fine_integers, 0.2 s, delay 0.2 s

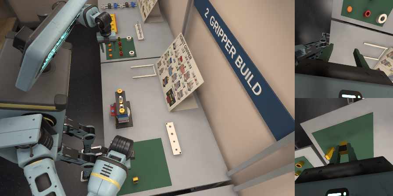R 353 -309 87, 0 0 -100, 7 100 0, 21. L 328 398 169, 1 -1 -100, 100 0 1, 64. Base. Camera 384 -565 971, 13 56 -82, 98 -18 3
35307,-30911,8702,-1089,-31372,28,2123,32784,39828,16949,22182,22143,-1,6413,0,0,0

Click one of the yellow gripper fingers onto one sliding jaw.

35656,-23223,13397,4764,-31023,-30,41,32772,39840,16927,22180,22141,-1,6413,4,-15,4
